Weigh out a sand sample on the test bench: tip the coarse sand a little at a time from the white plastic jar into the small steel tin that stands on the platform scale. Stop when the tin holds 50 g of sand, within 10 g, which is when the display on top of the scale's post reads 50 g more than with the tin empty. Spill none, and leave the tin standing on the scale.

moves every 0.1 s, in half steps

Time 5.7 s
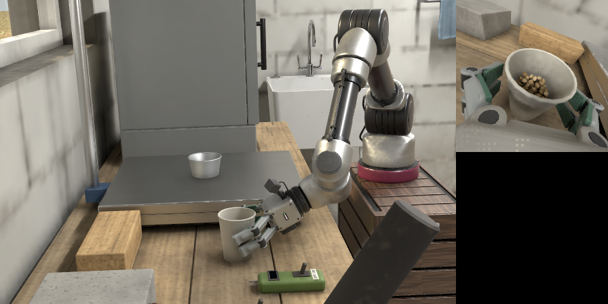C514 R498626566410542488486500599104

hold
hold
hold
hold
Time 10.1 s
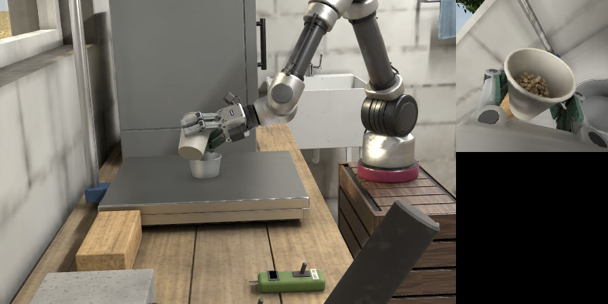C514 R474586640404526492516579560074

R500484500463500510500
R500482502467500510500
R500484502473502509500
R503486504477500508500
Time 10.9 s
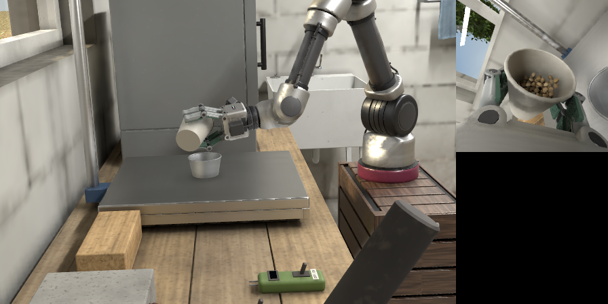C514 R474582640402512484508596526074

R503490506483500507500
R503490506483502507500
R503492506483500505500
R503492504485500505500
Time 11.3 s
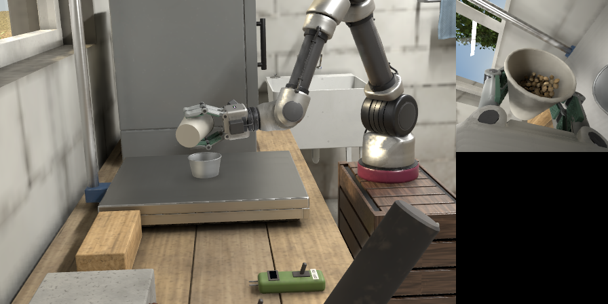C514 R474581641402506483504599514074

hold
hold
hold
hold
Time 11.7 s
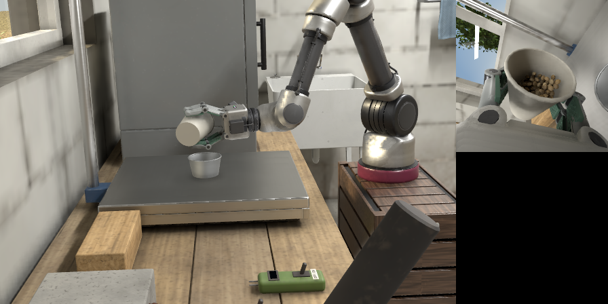C514 R474581641402504483503599510074

hold
hold
hold
hold
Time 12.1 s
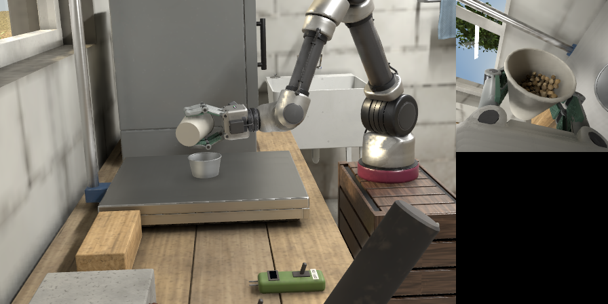C514 R474581641402505483503599511074

hold
hold
hold
hold
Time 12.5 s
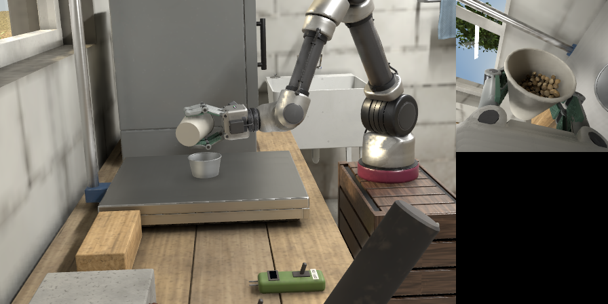C514 R474581641402505483503599511074

R507494529492500501500
R512494549489500504500
R503494518490500504500
R493496473
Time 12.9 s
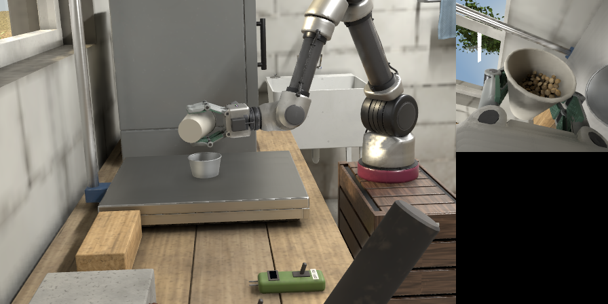C514 R475580647402502482501600505074

R498496488496502501500
R511496529496500501500
R507494515
R493496469498500502500
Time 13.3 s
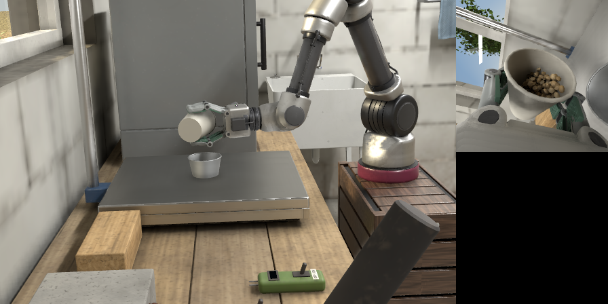C514 R475580647402502482501600503074

R491498459
hold
R502494500
hold
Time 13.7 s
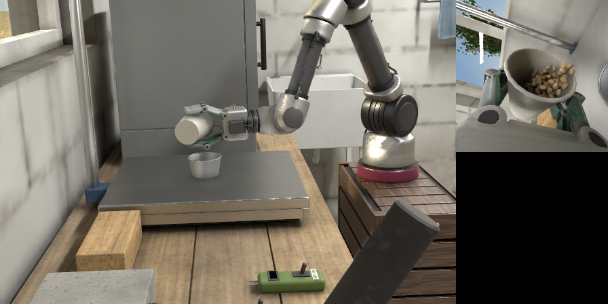C514 R473580642401501483500600503074

hold
hold
hold
hold
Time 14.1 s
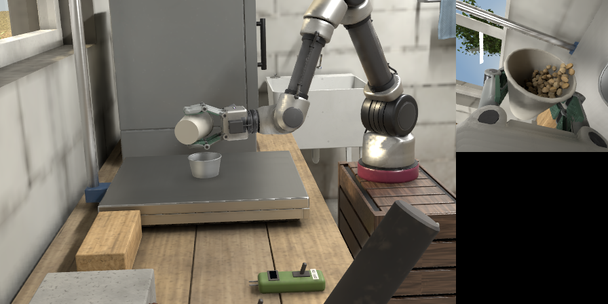C514 R473580642401501483500600503074

R511496529498500500500
R517496550
R507496517
R492496467
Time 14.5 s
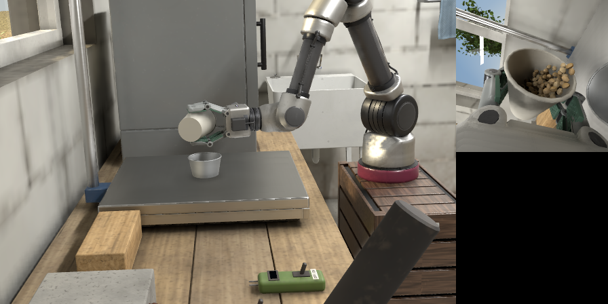C514 R475580647402501482501600502074

R491496457
hold
R502496500
hold
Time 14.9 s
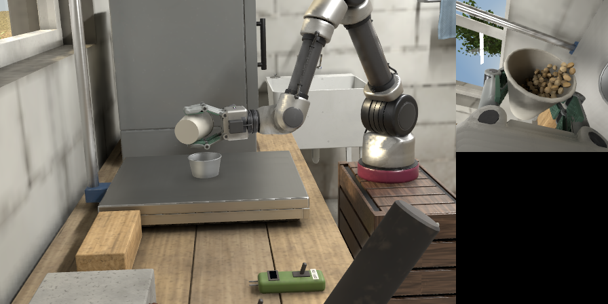C514 R473580642401501483500600502074

hold
hold
hold
R502496500
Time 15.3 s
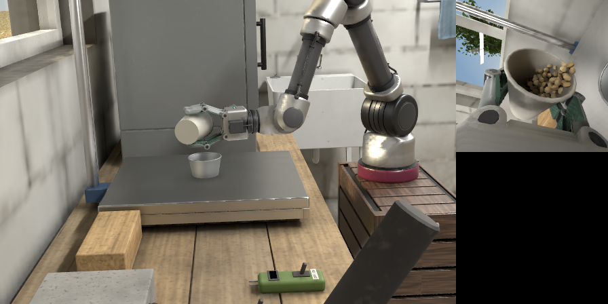C514 R473580642401501483500600502074

hold
hold
hold
R511496529498500500500
R517496550
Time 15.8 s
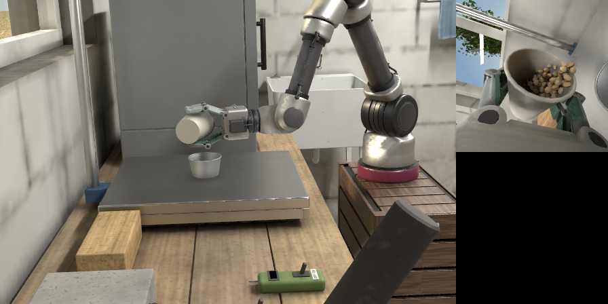C514 R474580645401501483501600501074

R507496517
R492496467498500500500
R491498459
R497496482
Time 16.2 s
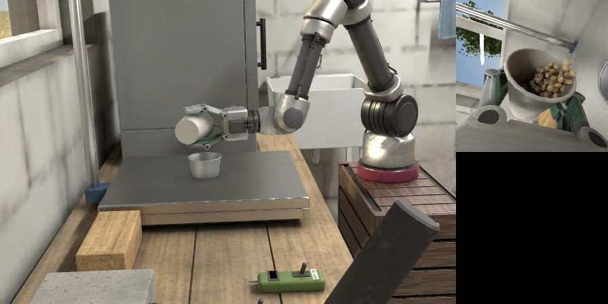C514 R473580642401501483501600500074

hold
R502496502
R502496502
hold
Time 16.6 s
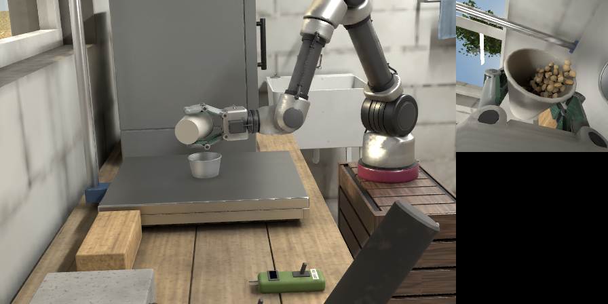C514 R473580642402501483501600500074

hold
R511496529
R517496550
R507494517498500502500
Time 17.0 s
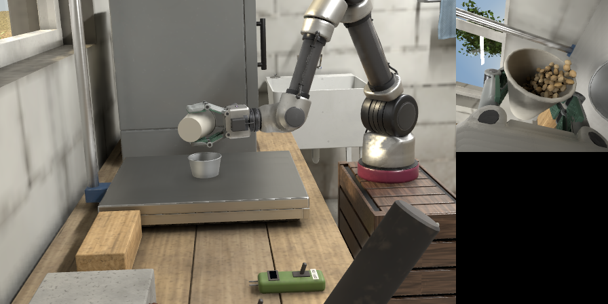C514 R475580648402501483501600500074

R492496467
R491498459
R497496482
hold
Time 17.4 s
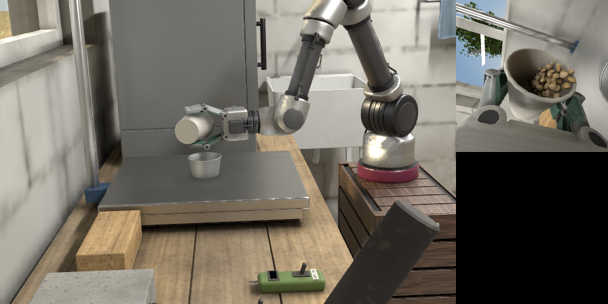C514 R473580642401500483500600500074

R502496502
R502496502
hold
hold
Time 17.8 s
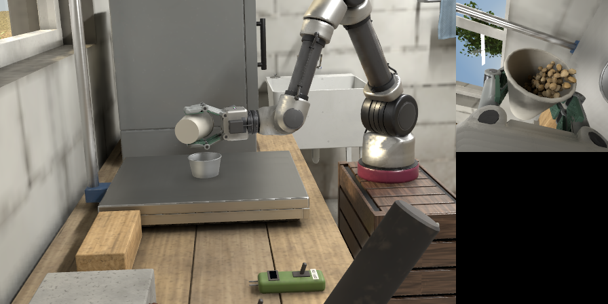C514 R473580642401500483500600500074

R511496531
R517496550498500500500
R507496517
R492498467
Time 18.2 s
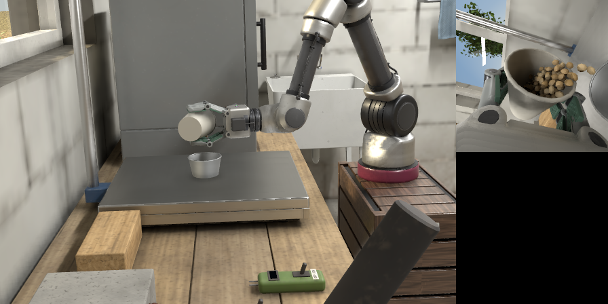C514 R475580647402500482500600499074

R491498457
hold
hold
hold
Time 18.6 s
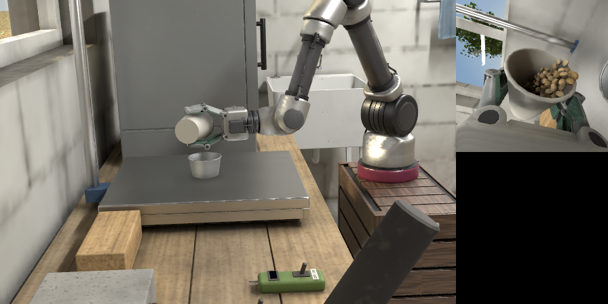C514 R474580642401500483500600499074

R502496502
hold
hold
hold
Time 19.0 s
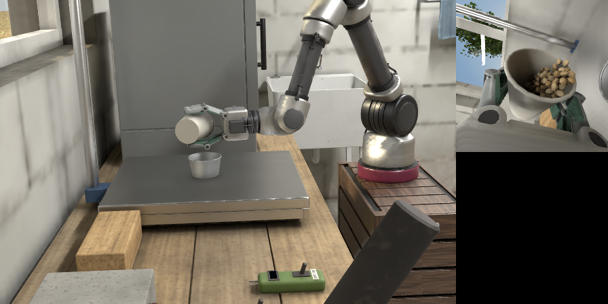C514 R474580642401500483500600499074

R502496500
hold
R502496502
R508496521
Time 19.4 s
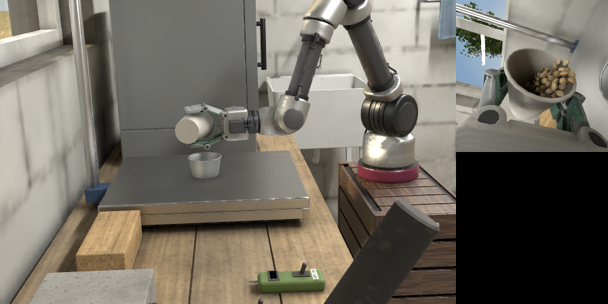C514 R474580642401500483500600499074

R514494548
R509494527
R496496478
R490498455
